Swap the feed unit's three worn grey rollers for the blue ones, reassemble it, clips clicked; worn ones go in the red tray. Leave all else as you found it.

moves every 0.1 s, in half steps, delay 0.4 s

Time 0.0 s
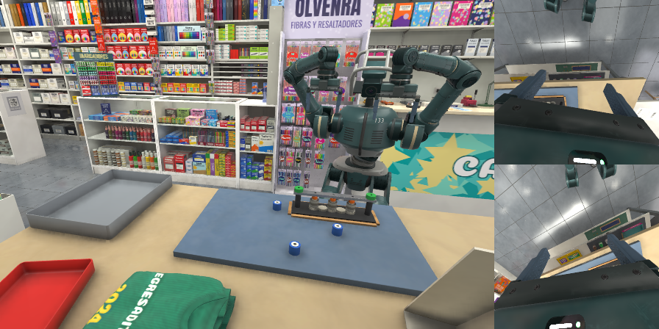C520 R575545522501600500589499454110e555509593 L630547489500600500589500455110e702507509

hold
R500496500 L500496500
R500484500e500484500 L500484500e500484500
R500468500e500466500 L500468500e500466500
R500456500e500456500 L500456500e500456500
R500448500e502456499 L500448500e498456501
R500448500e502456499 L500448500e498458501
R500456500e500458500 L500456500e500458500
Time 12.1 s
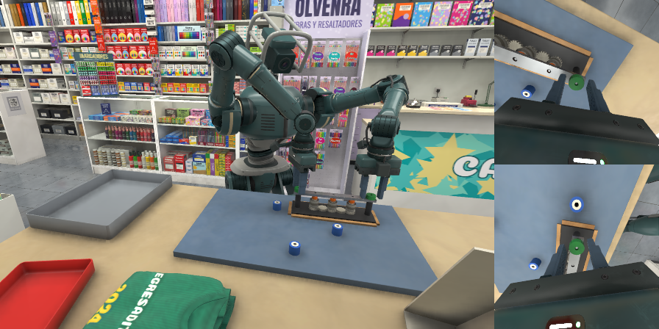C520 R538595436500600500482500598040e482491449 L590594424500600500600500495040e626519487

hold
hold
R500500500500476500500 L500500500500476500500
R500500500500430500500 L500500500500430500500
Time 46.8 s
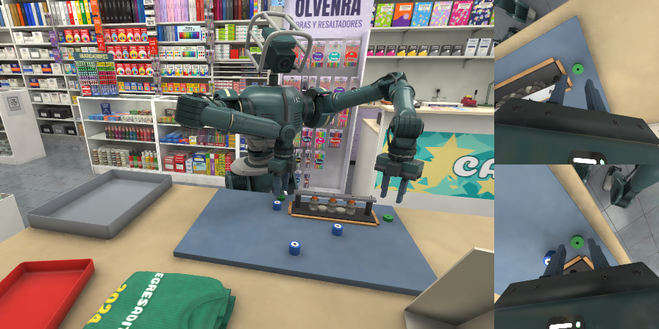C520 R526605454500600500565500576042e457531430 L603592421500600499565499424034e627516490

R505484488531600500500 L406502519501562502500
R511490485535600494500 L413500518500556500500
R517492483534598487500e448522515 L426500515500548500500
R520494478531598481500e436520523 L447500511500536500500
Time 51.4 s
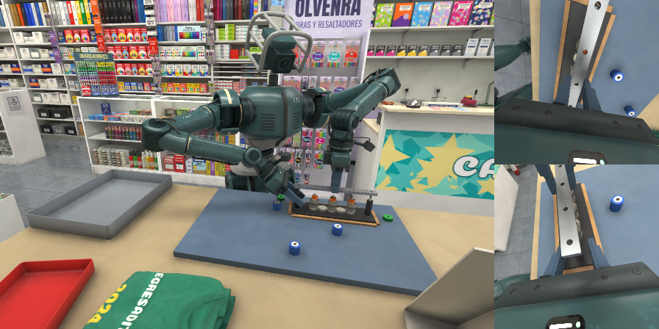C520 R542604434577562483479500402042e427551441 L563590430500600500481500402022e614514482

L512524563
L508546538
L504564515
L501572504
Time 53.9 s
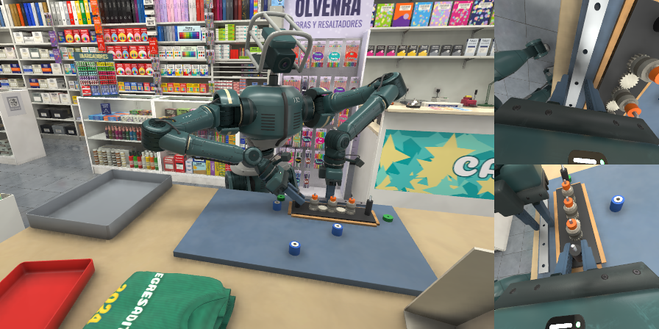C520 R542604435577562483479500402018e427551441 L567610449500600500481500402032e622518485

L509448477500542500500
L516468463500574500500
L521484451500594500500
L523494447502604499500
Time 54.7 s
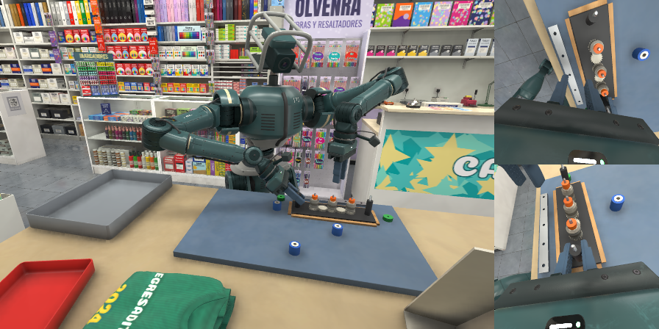C520 R542604435576563484479500402018e427551441 L570588442500600499435499424032e625513490

L514512470500560500500e495520488
L507520484500532500500e499516493
L502518493498512501500e499508496
L500510497e499502498
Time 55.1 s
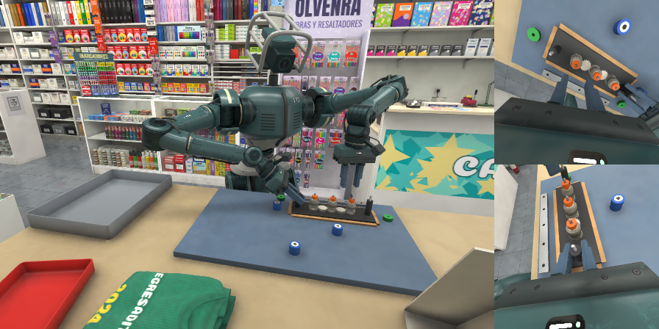C520 R542604435576563484479500402018e427551441 L576589430500600500400500498032e625520486

L500502500500500500500
hold
hold
hold
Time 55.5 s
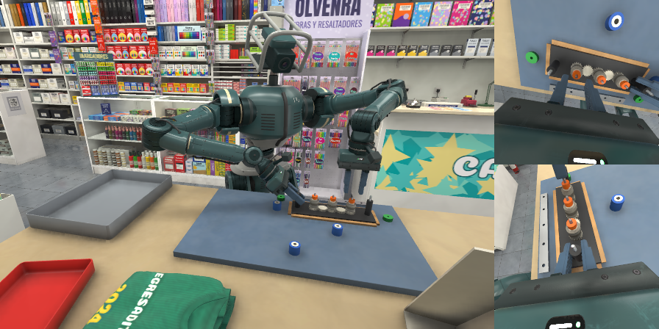C520 R542604435576563484479500402018e427551441 L577592427500600500402500520032e624523485

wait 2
L500518497
L500534497
L500540497
L500534497
L500520500
hold
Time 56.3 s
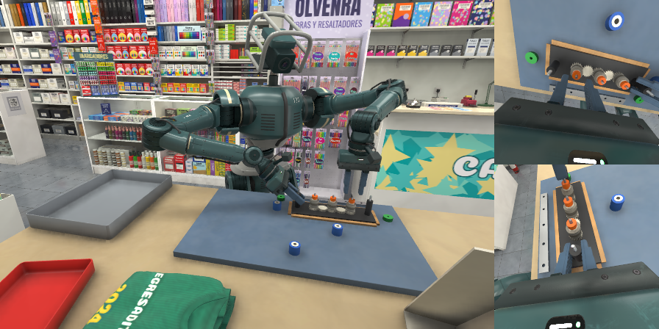C520 R542604435576563484479500402018e427551441 L577593427500600500402500520032e624524484

hold
hold
L500500497500500500468
hold
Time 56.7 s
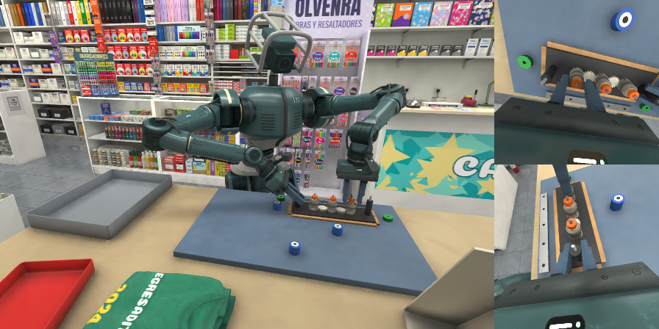C520 R542604435576563484479500402018e427551441 L577600427500600500402500520032e624527483

hold
hold
hold
hold
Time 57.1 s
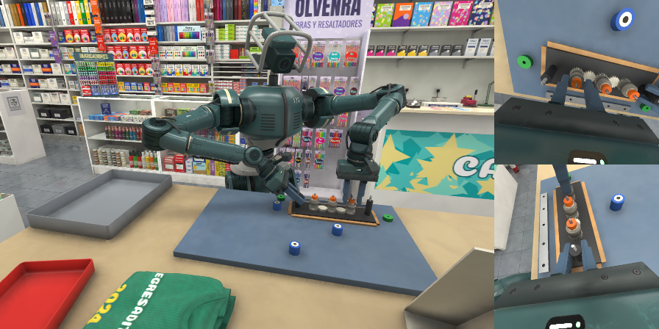C520 R542604435576563484479500402018e427551441 L577600426500600500402500520025e624527483

hold
hold
L500496500
L500490500
L500482500
L500478497
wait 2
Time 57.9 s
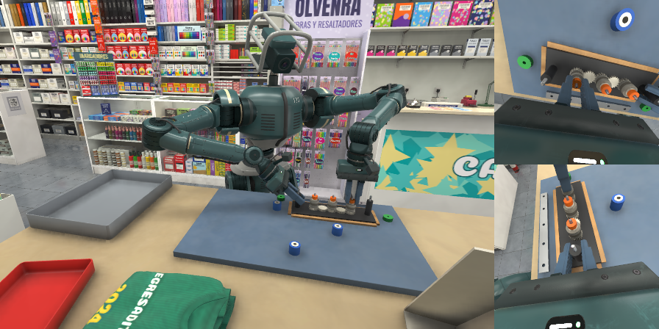C520 R542604435576564484479500402018e427550441 L577600426500600500402500520017e624527483

L500500500
hold
R499508498500500503528
hold
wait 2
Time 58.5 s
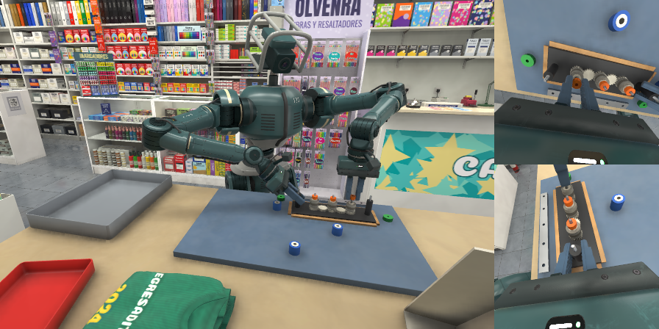C520 R542604435576564484479500402018e427550441 L577597426500600500402500520017e624526484

hold
hold
R500498500 L499498498
R500482500501500502500e500478497 L499490498
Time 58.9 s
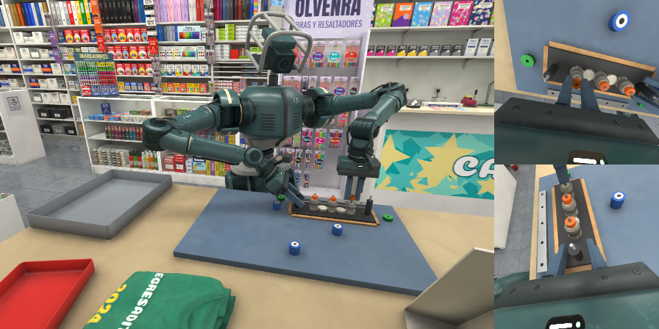C520 R542605434575564484479500402042e428551441 L577597426500600500402500520017e624526484

R503462500501500504500 L502478499
R513454500501500507500 L512468498
R529458494501500507500 L527466495
R561474485502500509500 L556478489
R591490478503500510500e603478452 L582492486
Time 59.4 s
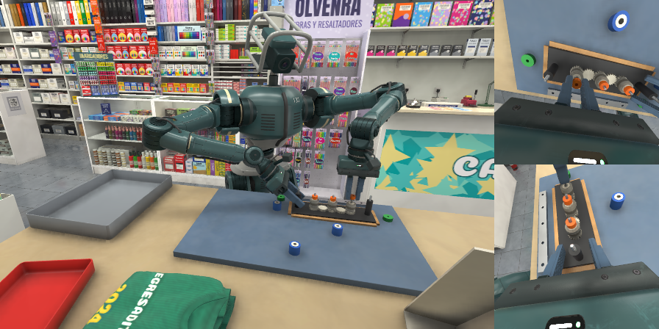C520 R542604434575565484479500402046e428549440 L577596426500600500402500520017e624525484

R610498475502500512500e626478454 L591500484
R610500475502502512500e626480467 L584500484
R597500478501502510500 L559500489
R581508481502500509500 L537502495
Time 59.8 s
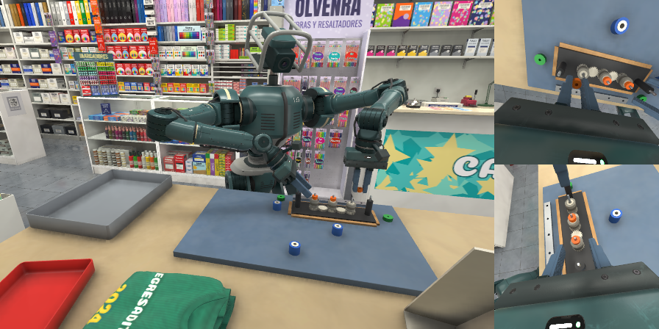C520 R549595433571569485479500402046e436542436 L583590425500600500402500520017e626523486

R554520486501500504500 L517498496
R526538494
R507542496
R502534499500500500500
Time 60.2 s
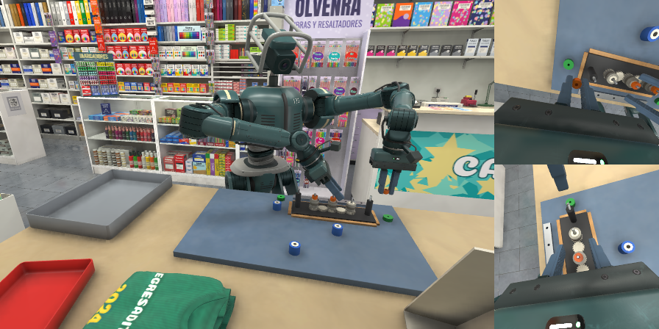C520 R572595428565575486479500402046e463538428 L600590422500600500402500520017e631526490

R499518498
hold
hold
hold
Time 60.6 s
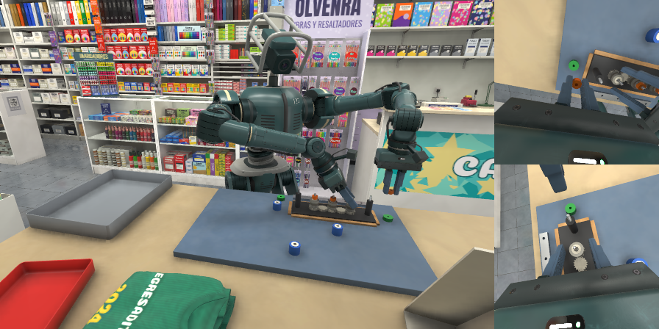C520 R580602426563576487479500402046e472542427 L603590422500600500402500520017e632526491

R500502500500500500460
R500502500500500500460
R500500500500500500460
R500500500500500500464
hold
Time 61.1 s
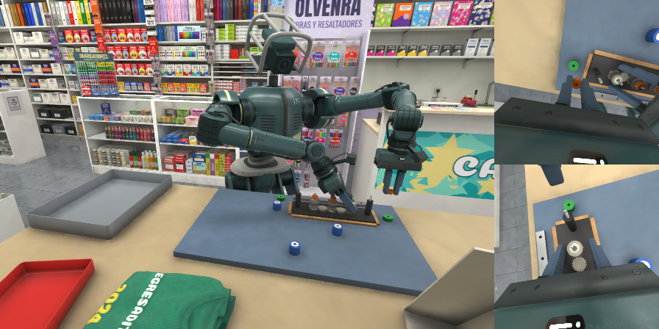C520 R579604426563577487479500402046e472543427 L603590422500600500402500520017e632526491

hold
hold
hold
R500488497
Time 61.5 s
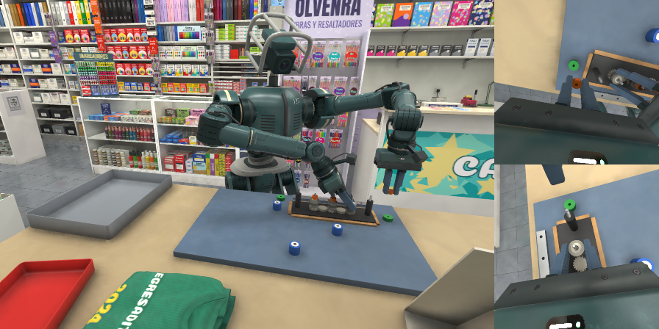C520 R580604427563577487479501402027e472543427 L603590422500600500402500520017e632526491

R499474498
R499462498e498470501
R499458498e498470501
R499444498
R499434498
R489438496500504500500
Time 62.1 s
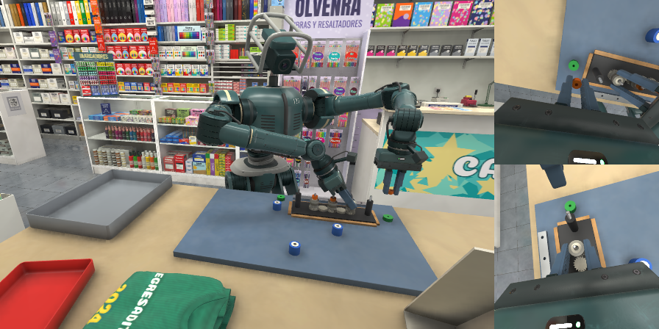C520 R580603427563577487479501402027e472542427 L603590422500600500402500520017e632526491

R474450491500508500500
R442474478500514500500
R415494467500522500500e422490510
R391504458500528500500e405496517
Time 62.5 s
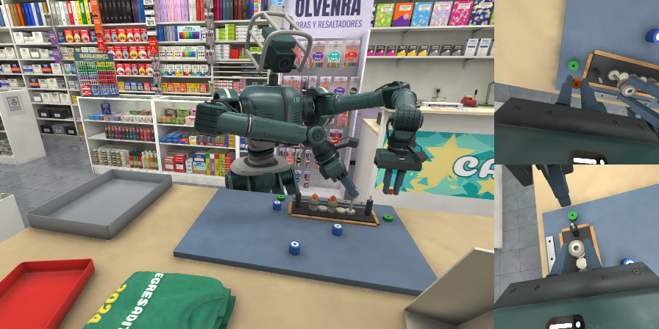C520 R579590426563577486478500402027e470535428 L603590422500600500402500520017e632525491

R380506454500532500500e396502525
R375506451500534500500e395508534
R373508452501534502500e399510541
R373508452501532502500e402514548
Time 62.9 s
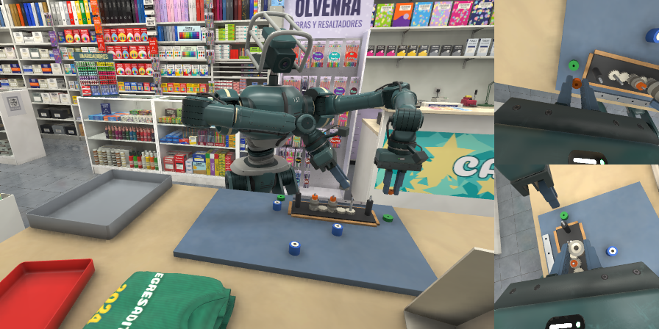C520 R568584422561576479468500405027e459532429 L603590422500600500402500520017e632525491

R372508451500532500500e410516555
R372508451500534500500e417516560
R375506451500534500500
R375508454501532502500
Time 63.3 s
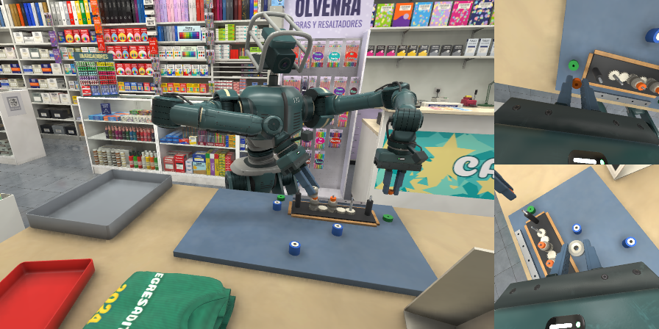C520 R541585411554576465446500416027e436533436 L603590422500600500402500520017e632525491

R372508454501532502500
R373506452500534500500
R372506451500534500500
R373506452498534501500
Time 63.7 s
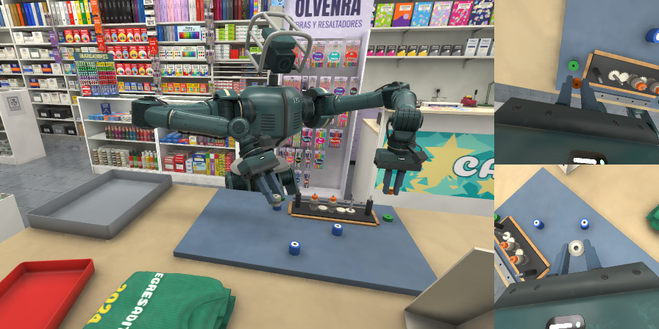C520 R513586400544576453427501432027e417537449 L603590422500600500402500520017e632526491

R372508454498534501500
R372508454501534502500
R372506454500532500500
R372506454500532500500
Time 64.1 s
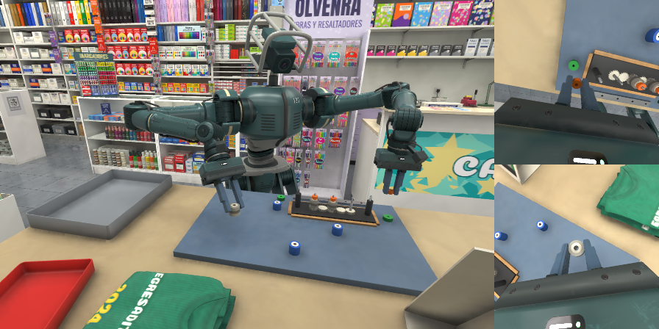C520 R485588390532577444412501452027e405542463 L603590422500600500402500520017e632525491

R370506455500534500500
R372506457500534500500
R372506457498534501500
R370504455498534501500
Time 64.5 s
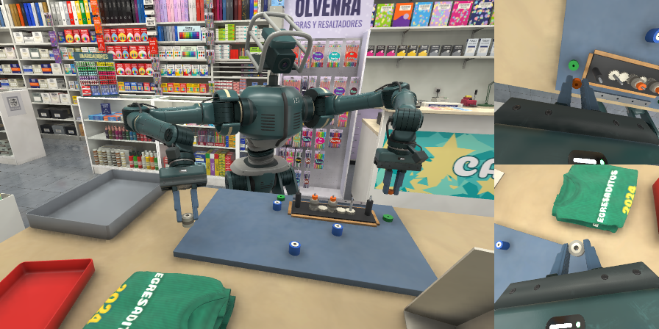C520 R457589380516577438403500475027e400544472 L603590422500600500402500520017e632525491

R370506455501532502500
R375506457501532502500
R381506459498532501500e515492469
R399504465498528501500e517488467 Le498496501
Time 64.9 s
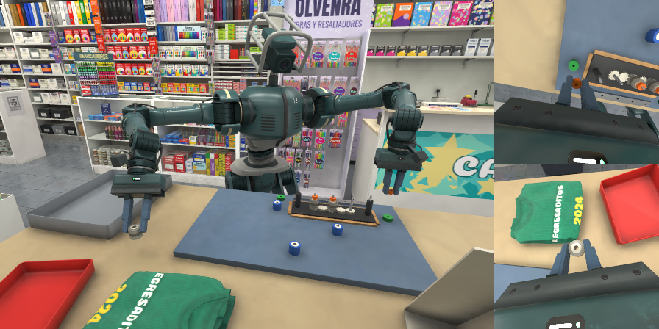C520 R429591370501577436400501500027e399545475 L603590422500600500402500520017e632525491

R419504472498522501500
R439498478498516501500
R460502487500510500500
R482500491
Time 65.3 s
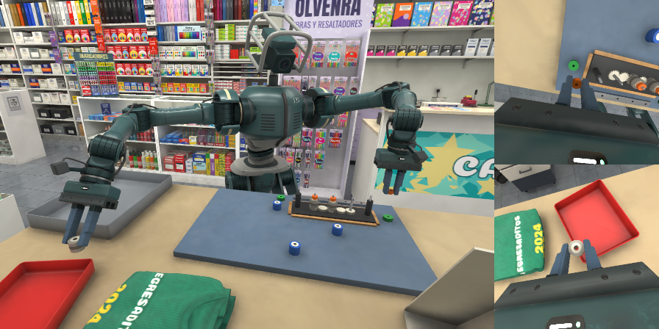C520 R402592361485577438403500524027e402544470 L603589422500600500402500520017e632525491

hold
hold
hold
R500500500
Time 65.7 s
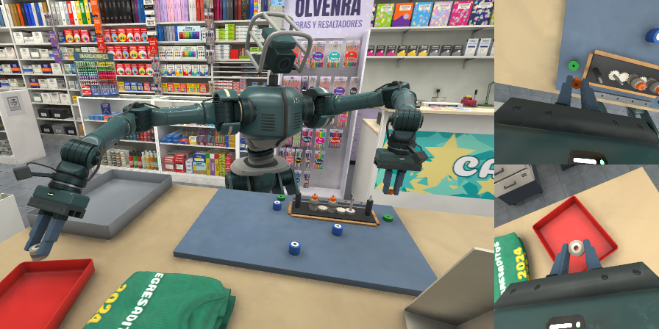C520 R387593356477577440407500536027e405543464 L603590422500600500402500520017e632525491

R502502499
R511514491500498500500
R521528482500496500500
R529546475501494502500
R532558473501494502500
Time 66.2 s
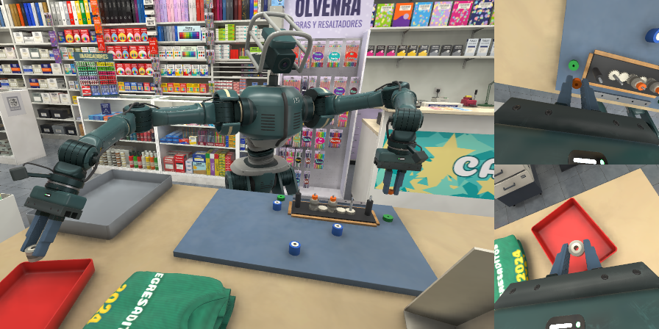C520 R387593356477577440407500536027e405543464 L603590422500600500402500520017e632525491

R521562482500496500500
R508560494
R500546500 L500500500
R500530500
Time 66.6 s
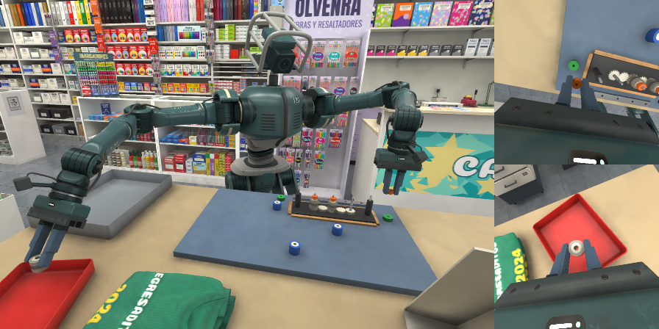C520 R391599353478577440406500534027e408543460 L603590422500600500402500520017e632525491

R500514500
hold
hold
R500502500500500500510
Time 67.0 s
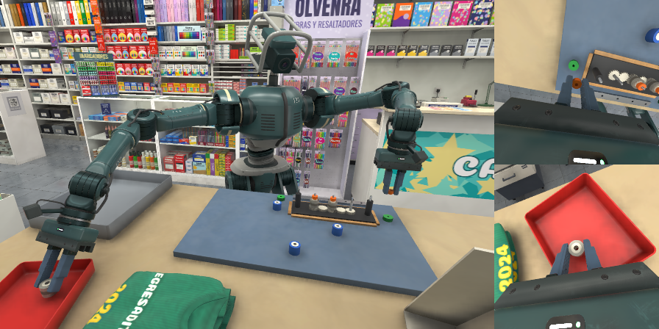C520 R394610350479577439405500532027e411546455 L603590422500600500402500520017e632525491

R500502500500500500509
hold
hold
R498494501
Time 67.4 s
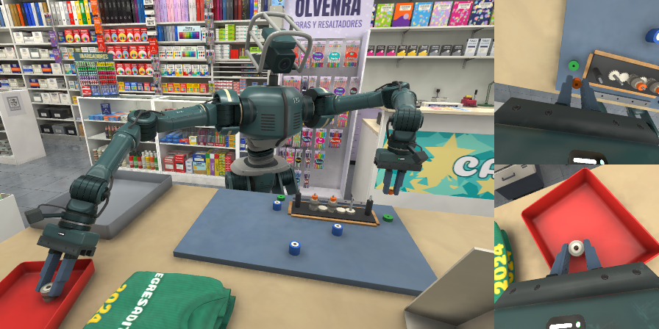C520 R394613350479577439405500532027e412547455 L603590422500600500402500520017e632525491

R500488500
R500474500
R500460500
R504440502
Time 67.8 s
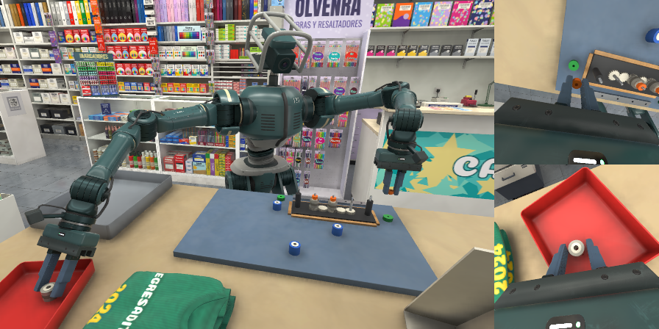C520 R394613350479577439405500532036e412547455 L603590422500600500402500520017e632525491

R510420502500498500500
R526416506500492500500
R551432514500486500500
R582458523500480500500
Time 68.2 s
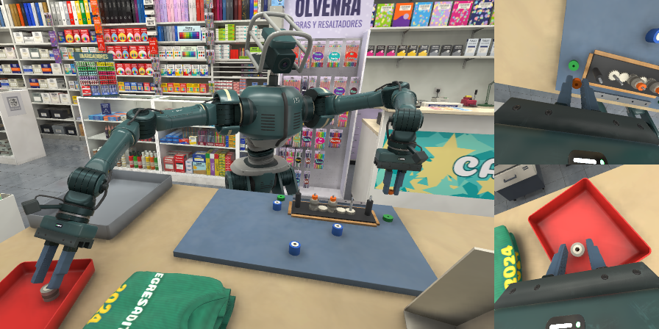C520 R394606350479577439405500532036e410546456 L603590422500600500402500520017e632525491

R610480531500472500500
R626494535500466500500
R633500537500466500500e493498516
R634500538500466500500e498496507
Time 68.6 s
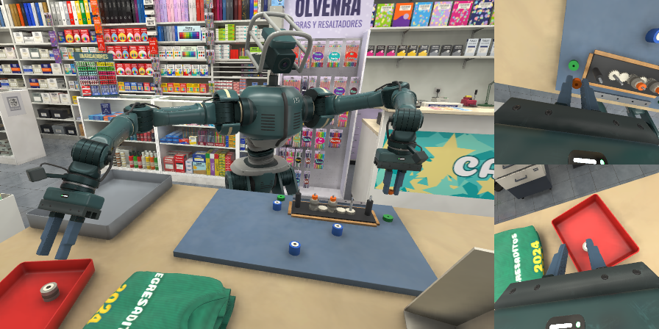C520 R402590353484577438403500525036e407542461 L603590422500600500402500520017e632525491

R634500538502466499500e503494500
R633502540502466499500
R634500541502464499500
R634500541502464499500
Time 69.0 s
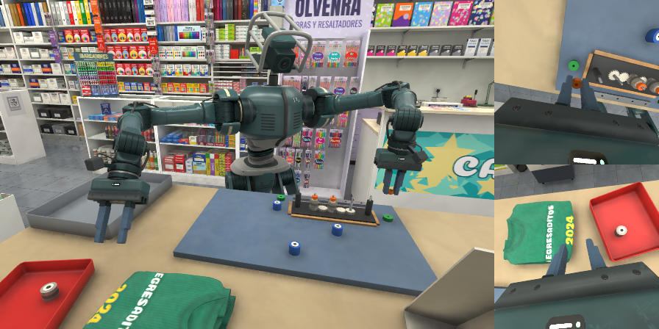C520 R429588360499576435400499501036e404543466 L603589421500600500402500520017e632525491

R633500540500466500500
R633500540500466500500e527484464
R630498539502466499500
R630496539502466499500
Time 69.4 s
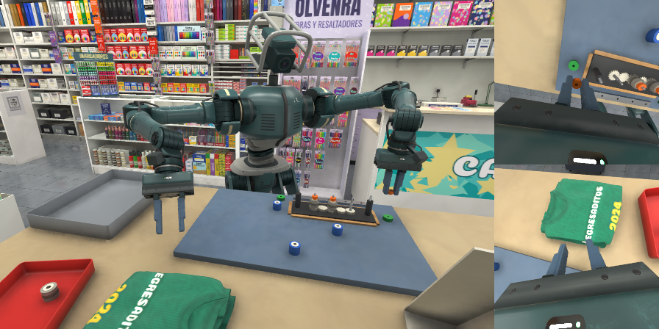C520 R454588368513577437402499479036e404542465 L603590422500600500402500520017e632525491

R630500542500466500500
R630500542500466500500
R630498542500466500500
R630498542500466500500e565482447
